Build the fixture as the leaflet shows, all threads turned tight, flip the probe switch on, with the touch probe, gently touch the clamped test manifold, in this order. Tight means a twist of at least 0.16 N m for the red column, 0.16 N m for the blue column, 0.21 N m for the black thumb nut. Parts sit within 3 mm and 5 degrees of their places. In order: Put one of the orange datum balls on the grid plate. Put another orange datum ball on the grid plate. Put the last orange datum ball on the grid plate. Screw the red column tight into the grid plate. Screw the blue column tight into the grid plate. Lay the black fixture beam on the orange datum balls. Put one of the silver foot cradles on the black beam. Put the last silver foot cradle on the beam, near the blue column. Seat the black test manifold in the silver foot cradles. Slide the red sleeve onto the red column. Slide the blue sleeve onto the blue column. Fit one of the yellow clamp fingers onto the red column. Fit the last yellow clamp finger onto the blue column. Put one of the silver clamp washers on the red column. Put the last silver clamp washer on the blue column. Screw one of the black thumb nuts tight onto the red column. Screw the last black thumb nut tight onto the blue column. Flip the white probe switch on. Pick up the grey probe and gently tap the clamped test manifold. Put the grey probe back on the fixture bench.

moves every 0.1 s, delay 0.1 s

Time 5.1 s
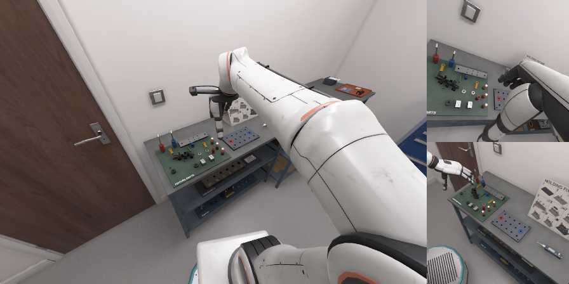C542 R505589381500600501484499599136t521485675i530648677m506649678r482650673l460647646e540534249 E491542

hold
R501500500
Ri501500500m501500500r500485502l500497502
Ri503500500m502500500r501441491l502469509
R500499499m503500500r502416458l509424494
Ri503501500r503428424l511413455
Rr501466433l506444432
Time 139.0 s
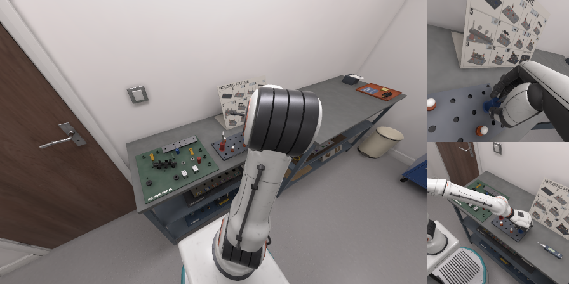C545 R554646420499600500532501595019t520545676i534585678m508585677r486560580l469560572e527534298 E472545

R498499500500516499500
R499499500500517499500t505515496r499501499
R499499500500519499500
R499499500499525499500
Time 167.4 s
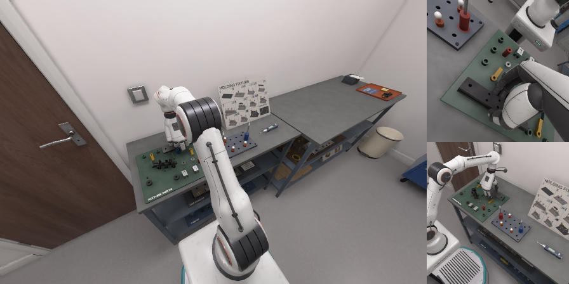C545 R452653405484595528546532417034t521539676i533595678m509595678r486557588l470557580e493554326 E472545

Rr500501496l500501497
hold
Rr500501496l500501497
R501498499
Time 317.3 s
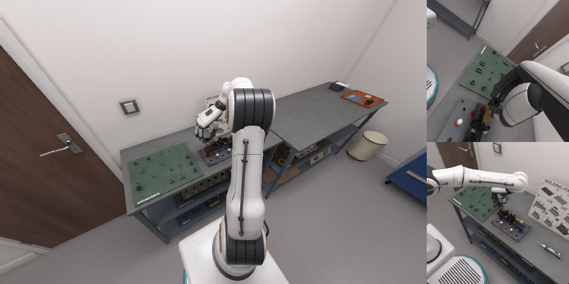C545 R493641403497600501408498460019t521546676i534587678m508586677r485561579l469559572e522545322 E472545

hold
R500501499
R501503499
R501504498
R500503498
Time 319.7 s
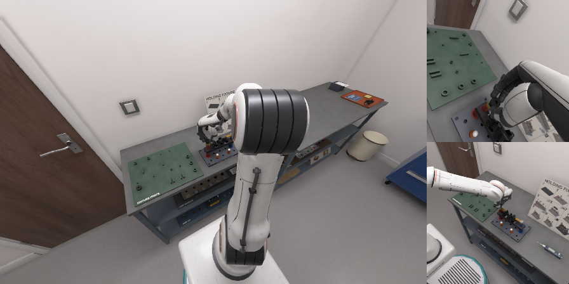C545 R493643403499600501418499557019t520546676i533586678m509586677r485561579l469559572e522534295 E472545

R499501498502521499500
R499502498501519499500
R500502498501519499500
R500502498501518499500
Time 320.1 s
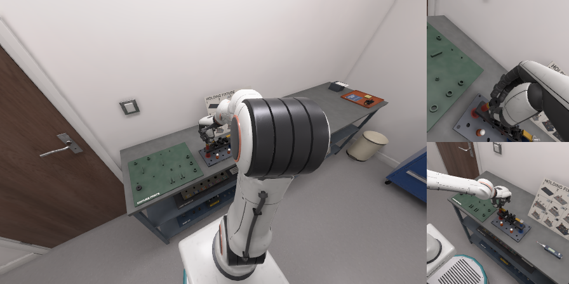C545 R493643403500600502444498583019t521546676i533586678m509586677r485561579l469559572e521532285 E472545

R499502498501516500500
R499502498500514500500
R499502499500513499500
R499502499500514499500
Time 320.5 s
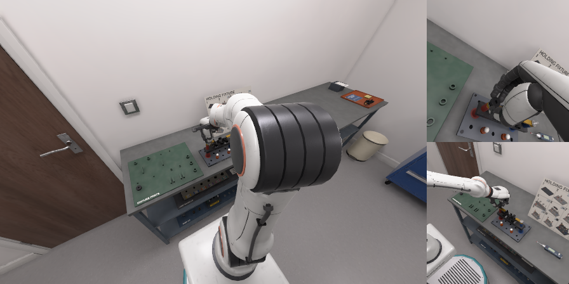C545 R493643403501600503469498595019t521547676i534587678m509586677r485561579l469559572e521531281 E472545

R499502498500514500500
R499502498500513500500
R499502499500513499500
R498502499499515499500
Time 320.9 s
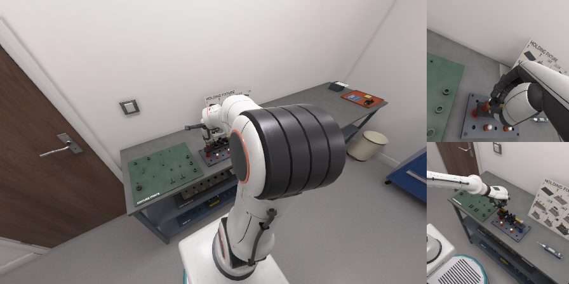C545 R492643403501600503487498599019t521547676i534587678m509586677r485561579l469559572e521531280 E472545

R499502499499518499500
R499502499500520499500
R499502499500520499500
R499502499500519499500
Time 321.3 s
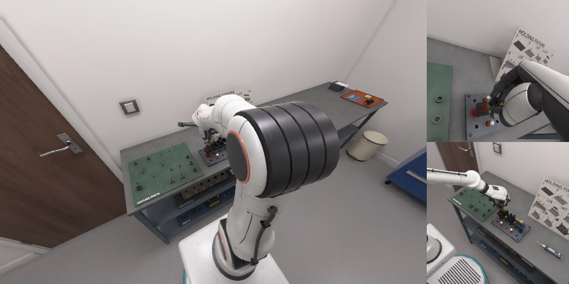C545 R492643403502600502513498599019t521547676i534587678m509586677r485561579l469559572e520531281 E472545

R499502499500524499500
R499502500499536499500
R499501500499544499500
R499501501499547499500
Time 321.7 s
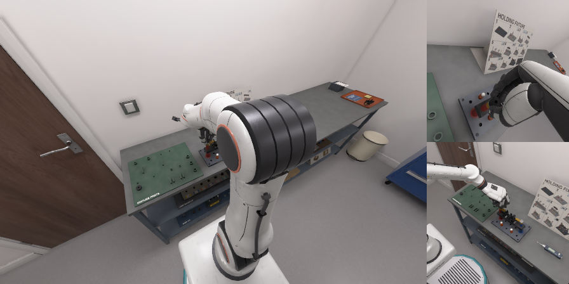C545 R492643403502600501551498586019t522547676i534587678m509586677r485561579l469559572e516532288 E472545

R500501501499548499500
R500501501499549499500
R500501501499550499500
R501501501499551499500
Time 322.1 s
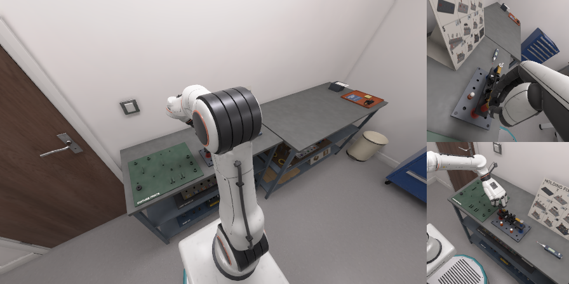C545 R492643403502600500595498530019t522546676i534587678m509586677r485561579l469559572e506538305 E472545

R501501501498551500500
R502501501498551500500
R502501501499551500500
R503501500499551500500
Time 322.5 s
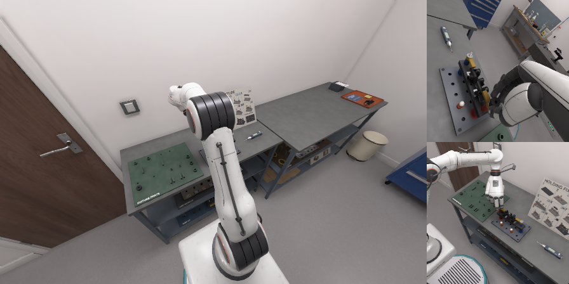C545 R492643403501600498589498454019t522546676i534587678m509586677r485561579l469559572e500550324 E472545

R503501500499551501500
R503501500500551501500
R503501499500546501500
R503500499499528501500
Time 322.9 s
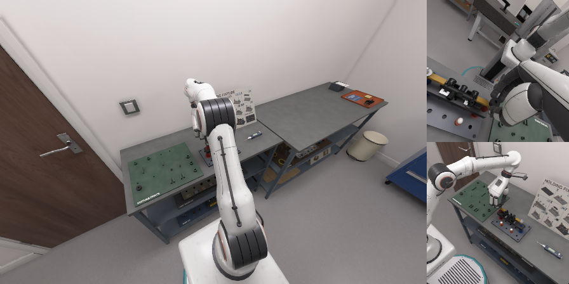C545 R492644403500600498532498405019t522546676i534586678m509586677r485561579l469559572e504559337 E472545

hold
hold
R502501499500500501500t503512497i499493498m500496499
R502501499500501501500t501503499i500498499m500499499
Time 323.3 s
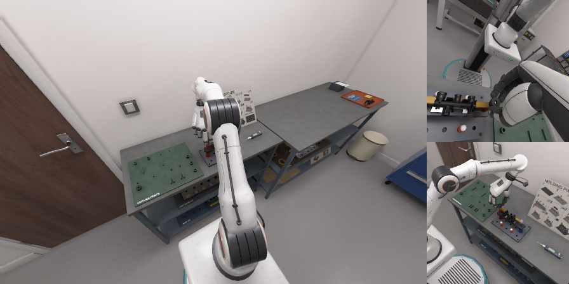C545 R493644403498600497508497400019t521546676i533586678m509586677r485561579l469559572e508560338 E472545

R502501499500502500500t500499500i500501500m500501500
R501501499501498500500t500499500i500502500m500501500
R501500499501479500500t501499500i500502500m500502500
R501499499501459500500t501498500i500503500m500503500
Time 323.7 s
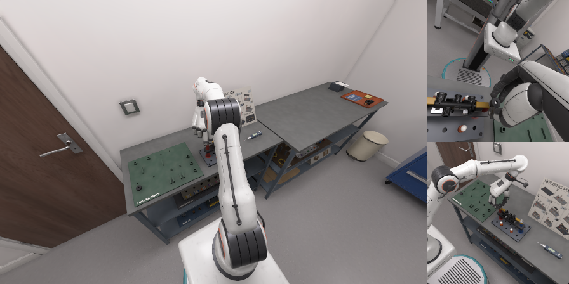C545 R493644403498600498512498401022t521544677i534588678m509587678r485561579l469559572e506559337 E472545

R500498499502451500500t500497500i500503500m500504500
R499497498502449500500t500497500m500503500
R499497498501449499500t500498500i500502500r500499502l500499502
R500498499501448499500
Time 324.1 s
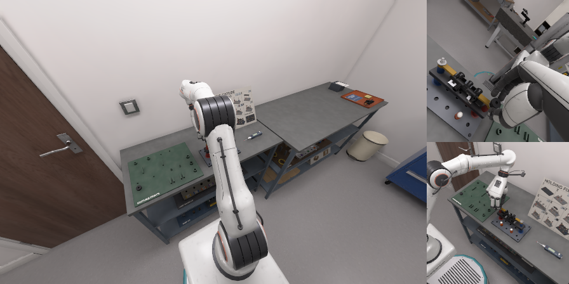C545 R493644403498600499569501428029t521541677i534591678m509591678r485561579l469559572e502554330 E472545

R500497499502449499500r501497508l500497507
R500497498502450499500r501498505l500498505
R499497498502449500500r500498509l501498508
R499498498501448500500r499499507l502499506
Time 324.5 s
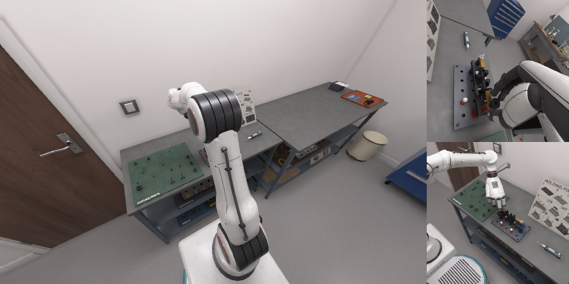C545 R493643403500600499600500497030t521541677i534592678m509592677r486558586l468556578e503542313 E472545

R500498498501450500500r499499506
R500499499501452501500r500500503l501500502
R500499499501452501500l500500501
R500498498502453502500r500500501
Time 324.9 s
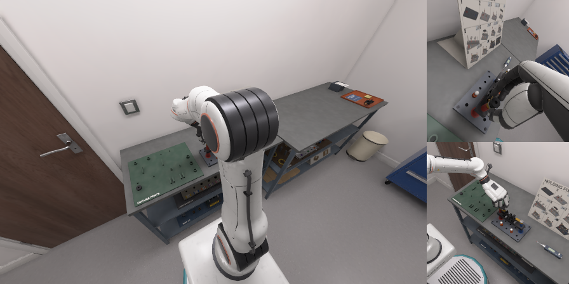C545 R492643403501600498567501574030t521540677i534592678m509592677r486557593l470555584e515533290 E472545

R501497498502462502500
R501497499502474501500
R500498500501480501500
R500499500501481502500
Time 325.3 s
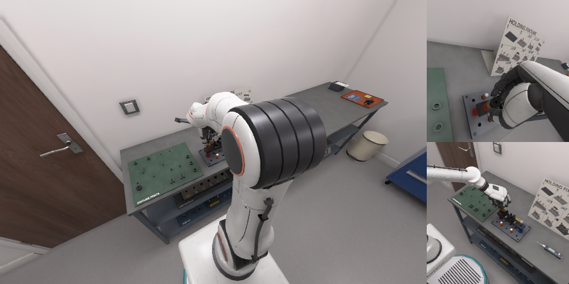C545 R492643403501600499524501597030t521540677i534592678m509592677r486557594l469555584e519532283 E472545

R501499500501481502500
R502498500501482501500
R502497501501484501500
R501498501501485501500
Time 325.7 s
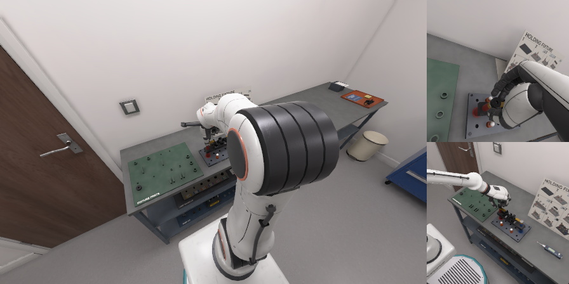C545 R492643403501600499492501600030t521540677i534592678m509592677r486557594l469555584e521531281 E472545

R501499500500486501500
R501499500500486501500
R501499500500486501500
R501498500500485501500
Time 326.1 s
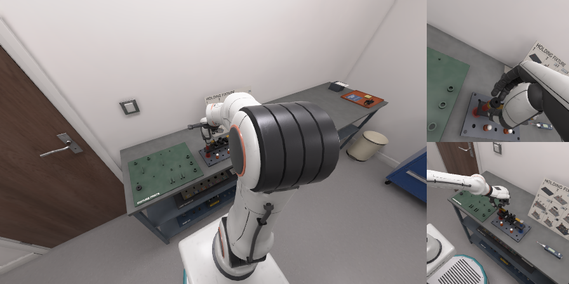C545 R492643403501600499473501596030t521540677i534592678m509592677r486557594l469555584e521532282 E472545

R500499500500484501500
R501499500500482501500
R501499500500480501500
R500499501500479501500
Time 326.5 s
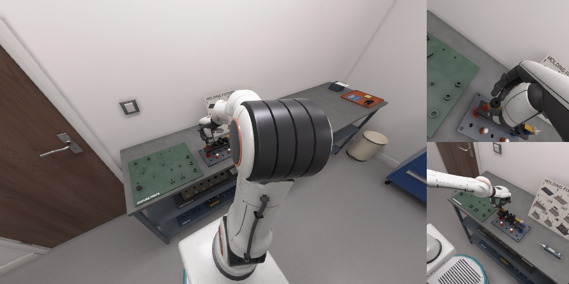C545 R492643403501600500449501586030t521540677i534592678m509592677r486557594l469555584e521532285 E472545

R500499501500479501500
R501499500499473501500
R501500499499466501500
R501500500499461501500t500504500i500496500m500497500
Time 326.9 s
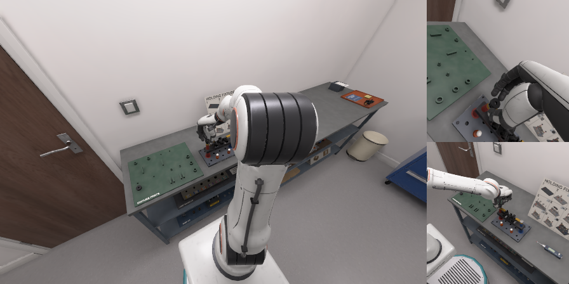C545 R492643403501600501418501557030t522540677i534592678m509592677r486557594l469555584e522534297 E472545

R501500500499455501500t500505500i500495500m500496500
R501500500498457501500
R501500501498475501500t499499500i500495500m500496500
R500500500498491500500t499499500i500495500m500496500
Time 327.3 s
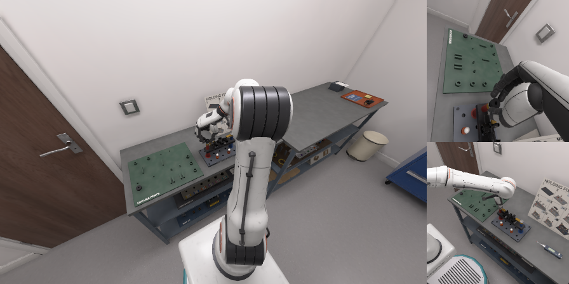C545 R492643403500600502400500504023t522543677i534588678m509588677r486557594l469555584e523539310 E472545

R500499499498498500500i500495500m500496501
R501500499499506500500t500502499i500499499m500501500
R501500499500525500500t501509498i499498499m500499499r500500499l501500499
R501499498500541500500t501514496i499495498m500496497r500500496l501501496
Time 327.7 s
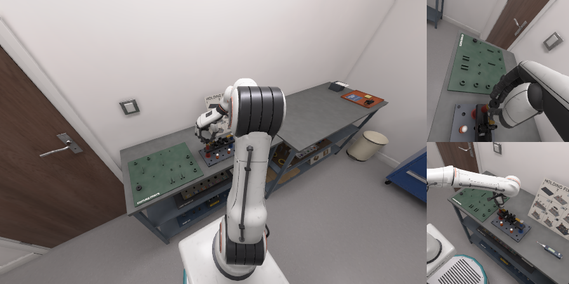C545 R492643403500600500400500504022t521542677i534585678m509586678r486557594l469555584e523538309 E472545

R501498498500545500500t502516496i498493498m500494497
R500499498501543500500r500500496l501501496
R500499498502536499500i498492498m500494498r500500496l501501496
R500498498502528499500r500501496
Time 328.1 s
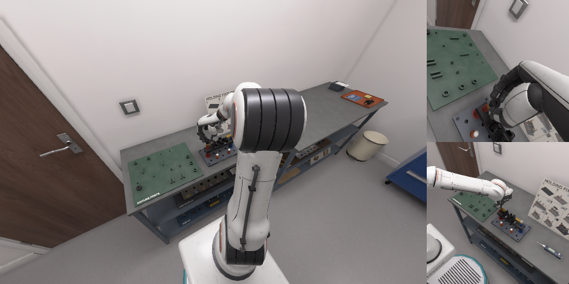C545 R492643403499600498418500558019t520545676i534585678m509585677r486557590l470556581e522534296 E472545

R500499499501523499500r500501496l500501497
R500499499501522499500r500501496l500501497
R500499499501522499500
R500499498501519499500r500501496l500501497
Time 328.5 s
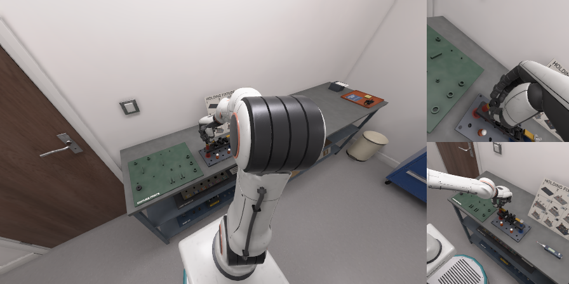C545 R492643403499600499446501584019t521545676i534585678m509585677r486558585l470558576e521532287 E472545

R500499499501516499500
R500499499501515499500
R500499499500515499500t503513496r499502498l500501499
R500499499500515499500
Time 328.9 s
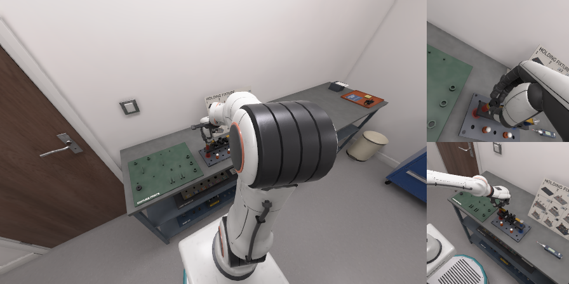C545 R492643403499600500471500596019t521545676i534585678m509586678r486559581l469559573e521532282 E472545

R500499499500515499500
R499499498500515499500
R499499499500517499500
R500499499500518499500
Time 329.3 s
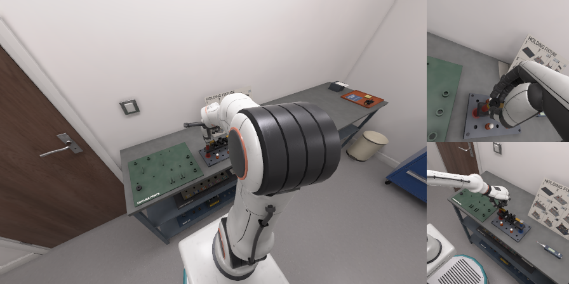C545 R492643403500600500497500600019t521545676i534585678m509586678r485560580l469560573e520531281 E472545

R500499499500518499500
R500499499500517499500
R500499499500518499500
R500499499499527499500
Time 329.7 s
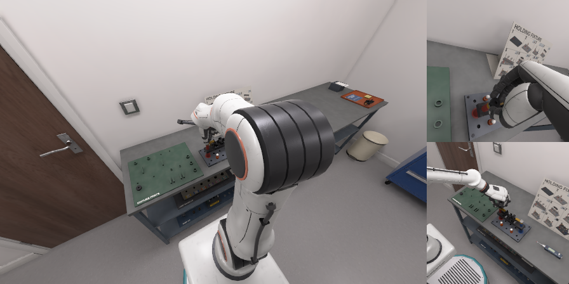C545 R493643403500600500521500598019t521545676i534585678m509586678r485560580l469560573e520532282 E472545

R500499499499538499500
R500499499500545499500
R500499499500548499500
R500499500499549499500
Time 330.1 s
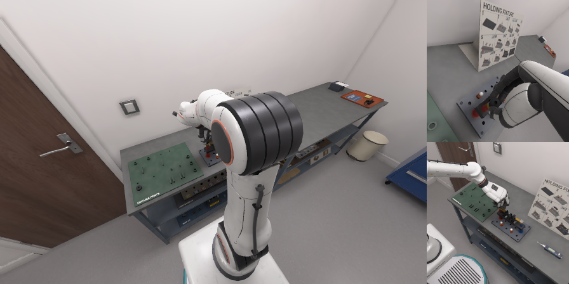C545 R493643403499600501568500574019t522545676i534585678m509585678r485560580l469560573e514533291 E472545

R500498500498551499500
R500498500498551499500
R501499500498551499500
R501498500499551500500
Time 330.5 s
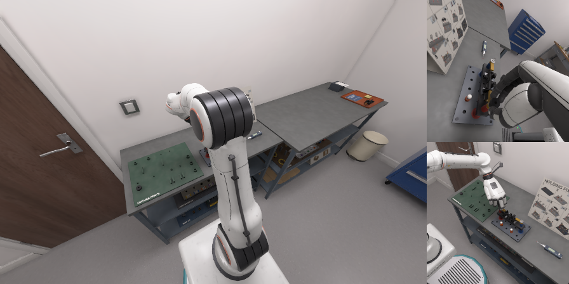C545 R493643403500600501600500506019t522545676i534585678m509585678r485560580l469560573e504540309 E472545

R501498500499551500500
R501498499499552500500
R501499499499551501500
R501499499500551501500
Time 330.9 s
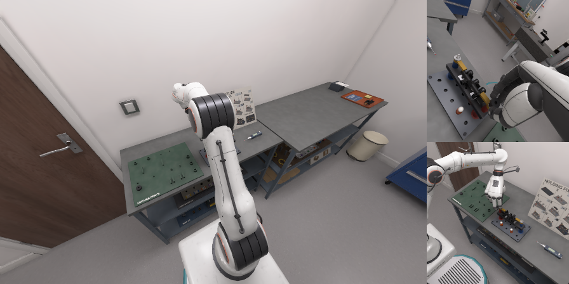C545 R493643403501600501575500434019t521544676i534585678m509585678r485560580l469560573e501552327 E472545

R501498499500551501500
R501498499499541501500
R502498499499521502500
R501498499
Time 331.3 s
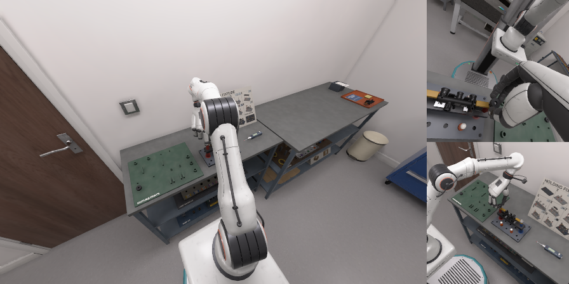C545 R493644402502600500513499401019t521544676i534584678m509585678r485560580l469560573e506559337 E472545

Rt504514497m499493497r500501499
hold
hold
R501498499
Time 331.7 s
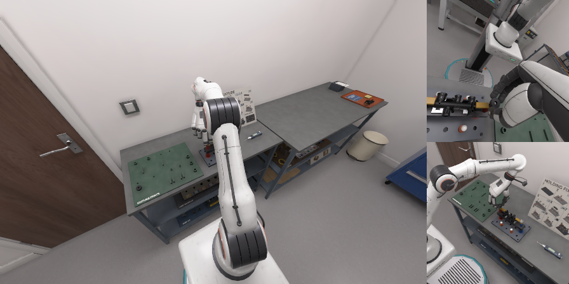C545 R493644403500600499508499400019t522544676i534584678m508584677r486561580l469560573e507559337 E472545

hold
hold
R501497499501501500500t502508498i499496498m500497498
R501498499501502500500t500501500i500499500m500499500
R501498499500502500500t500499500i500501500m500501500
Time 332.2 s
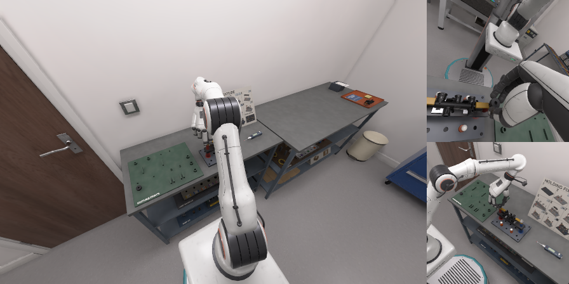C545 R493643403500600500507500400020t522544676i534585678m508585678r486561579l469560573e508558337 E472545

R501498499500498500500t500498500i500501500m500501500
R501498499500479500500t501498500i500502500m500502500
R501498499500459500500t501498500i500503500m500503500
R499499499500451500500t500497500i500504500m500504500
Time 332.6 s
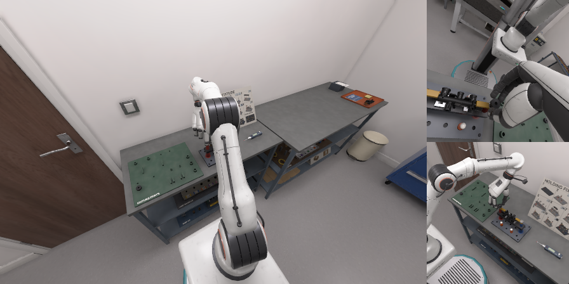C545 R493643403499600500536501407025t522541677i534587679m508588678r486561579l469560573e505557334 E472545

R499500499500448499500t500498500
R500499499500448499500t499500500i500504500m500503500r500498506l501497504
R499499498500449499500t500501500r500498505l500498504
R500499498501449499500m501501500r500497510l501497508
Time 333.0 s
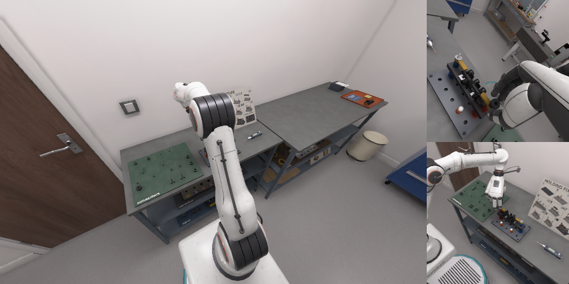C545 R493643403499600500591500459031t521540677i534592678m508592678r486559584l469557576e501548322 E472545

R499499499501449500500t500501500l501499504
R499499499500448500500r500500505l501500502
R499499498501449500500i500499500r500500503l500500502
R500499497501450500500r500500503
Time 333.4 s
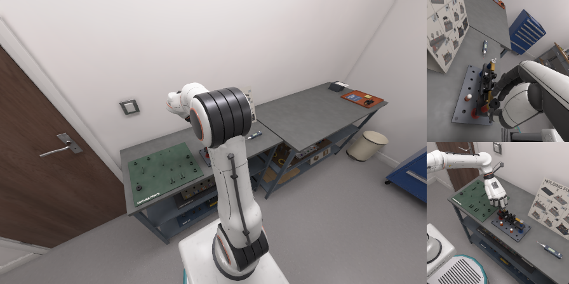C545 R493643403500600499593500536030t521541677i534593678m509592678r486558591l469556580e507537303 E472545

R500499497501451501500
R500499498501452501500r500500502l501500502
R500499498502453501500l501500502
R500499498502462501500l501500502
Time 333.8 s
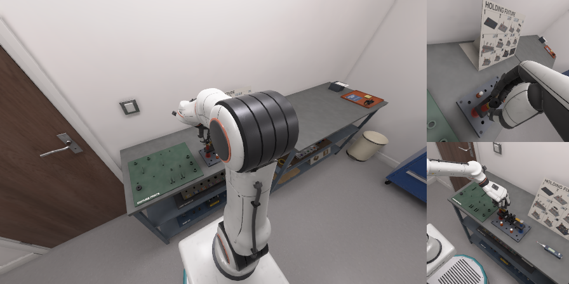C545 R492643403501600498553501585030t521541677i534592678m509592678r486557593l469556583e515533290 E472545

R501499498501473502500
R501499499501479502500
R501499500501481501500
R501499499501482501500
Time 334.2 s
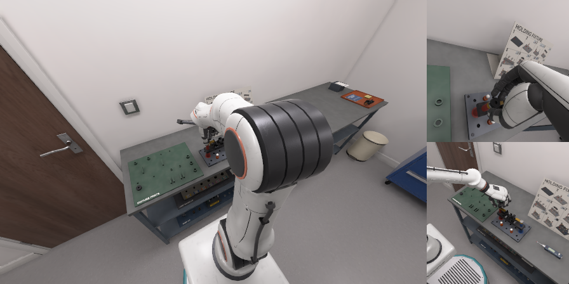C545 R492643403501600499513501599030t521541677i534592678m509592678r486557594l470556584e520532282 E472545

R501499499501483501500
R501499500500484501500
R501500500500485501500
R501500500500486501500
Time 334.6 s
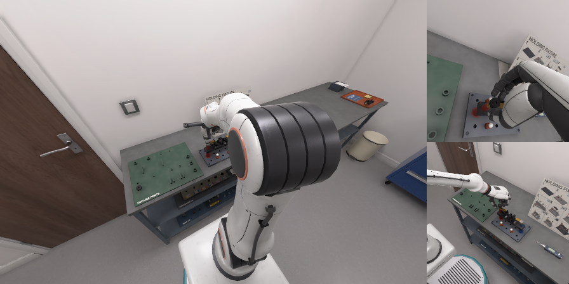C545 R493643403501600499487501599030t521541677i534592678m509592678r486557594l470556584e521531281 E472545

R500499500500486501500
R500499500500485501500
R501500500500485501500
R501500499500484501500
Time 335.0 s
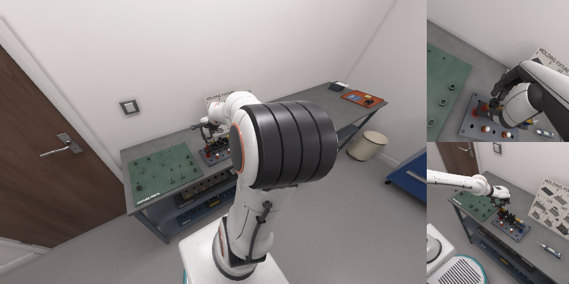C545 R493643403501600500465501594030t521541677i534592678m509592678r486557594l470556584e521532282 E472545

R500500499500482501500
R500499500500480501500
R500499500500479502500
R500500500499479502500
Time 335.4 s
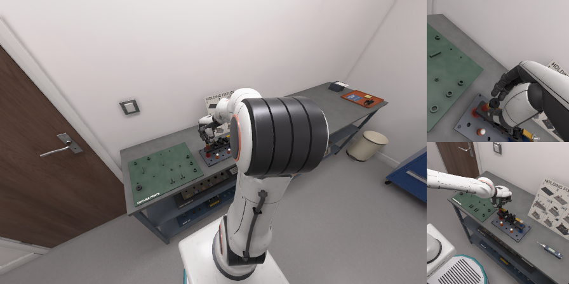C545 R493643403501600501440500580030t521541677i534592678m509592678r486557594l470556584e521532286 E472545

R500500499499474501500
R500500499499467501500
R501500500499461501500t500504500i500495500m500496500
R501501500499455501500t500505500i500494500m500495500
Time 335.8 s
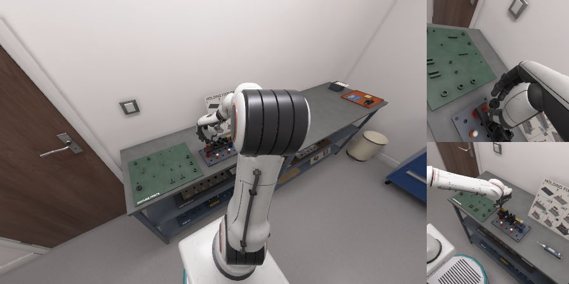C545 R492643403501600501411500546030t521541677i534592678m509592678r486557594l470556584e522534296 E472545

R501501500498456501500t500505500i500493500m500495500
R500501500498473501500t499500500i500493500m500495500
R500500499498490500500i500498500m500498500
Rt500508498i499496498m500498499r500500499
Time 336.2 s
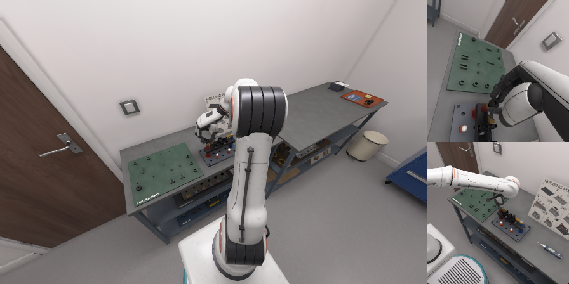C545 R493643403499600501400500497022t522543677i534585679m509586678r486557594l470556584e523540312 E472545

R501501499498504500500t501514496i499494497m500496497r500500496l500500496
R501500499499522500500t502518495i498492497m499494497l501500496
R500499498500540500500r500500496l501501496
R500499498501545500500r500500496l501501497
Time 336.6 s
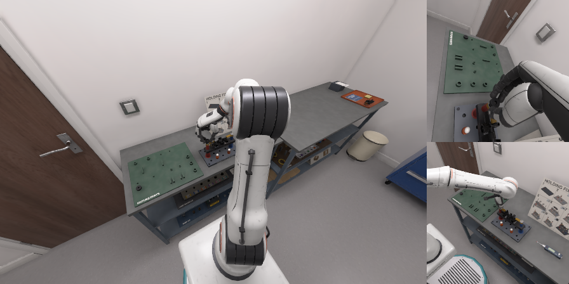C545 R493643403500600499402500518019t521545676i534585678m509586677r486557590l470556581e523539310 E472545

R500499498501543499500t502515496m500494498r500500496l501501497
R500499499501537499500i499491497r500501496l500501497
R500499499502528500500r500501496l500501497
R500499498502523499500
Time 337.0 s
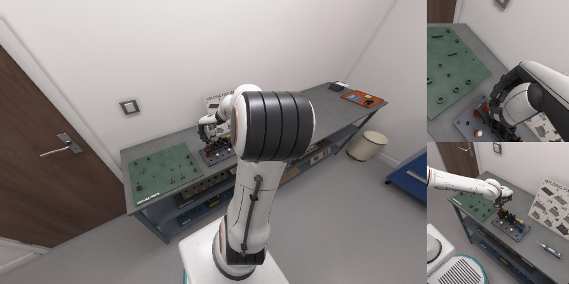C545 R493643403499600499429501571019t521545676i534585678m509586677r486558586l470558577e522533293 E472545

R500500498501522499500r499501496l500501497
R500500499501522499500
R500499499501519499500
R500499499501516499500t503515496r500502498l500501498
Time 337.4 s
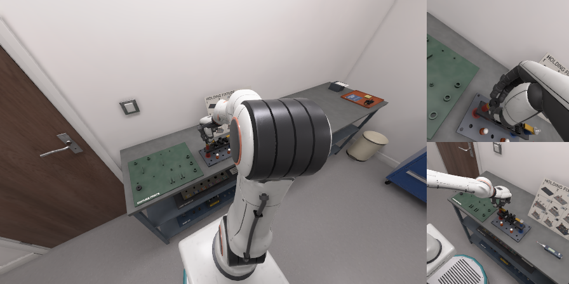C545 R493643403499600499457500590019t521545676i534585678m509586677r486559581l469559574e521532285 E472545

R500500499500515499500
R500500499500515499500
R500499499500515499500
R500499499500515499500
